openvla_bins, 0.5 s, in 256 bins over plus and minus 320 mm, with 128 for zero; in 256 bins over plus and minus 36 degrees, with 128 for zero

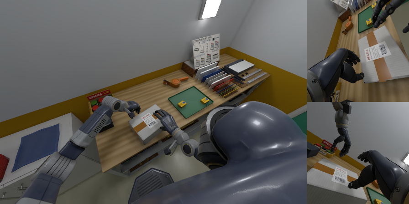R 32 120 646, -43 1 90, -37 -91 -16, 91, tips 15 -5 124, 21 101 125, 4 102 125, -13 102 121, -28 100 104. L -126 86 701, -3 67 75, -58 60 -55, 39, tips 15 -20 125, 21 -74 126, 4 -74 126, -13 -75 122, -28 -76 109. Base. Head -29 51. Camera 781, 0 -63 -77

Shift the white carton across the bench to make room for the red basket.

133 106 133 80 129 139 193 128 133 128 128 124 129 128 125 128 128 126 128 128 126 129 110 128 131 139 99 78 220 128 133 128 128 123 128 128 123 128 128 122 128 128 123 127 128 128 128 128 128
